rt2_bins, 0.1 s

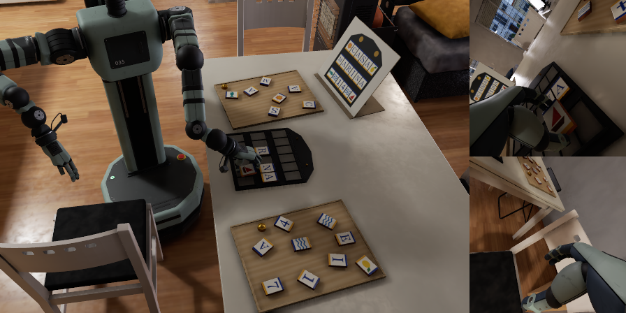R 427 -304 131, 0 0 -100, 94 34 0, 66, tips 13 0 105, 20 79 105, 5 79 105, -8 34 56. L 578 269 52, -8 8 -99, -15 -99 -7, 51, tips 13 -8 105, 20 -72 106, 5 -72 105, -8 -36 46. Base. Camera 1476 -164 1170, -63 27 -73, 39 92 0

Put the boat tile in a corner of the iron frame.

0 128 128 128 128 128 128 44 128 128 128 128 128 128 128 128 128 128 128 128 132 125 126 129 127 123 139 128 128 128 128 128 128 128 128 128 128 128 128 128 128 128
